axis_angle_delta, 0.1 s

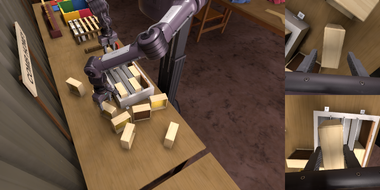R 336 -143 247, 0 0 -100, -100 -5 0, 45. L 533 134 137, 0 0 -100, 90 44 0, 65. Base. Camera 683 703 908, -37 -51 -78, -82 58 1

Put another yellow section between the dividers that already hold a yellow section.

right position: -4.0 0.3 -0.3; rotation: 0.01 0.01 -1.00 5.9; gripper: 3.5
left position: 0.0 0.0 -0.1; rotation: 0.20 -0.81 -0.55 0.2
base: 0.0 0.0 0.0
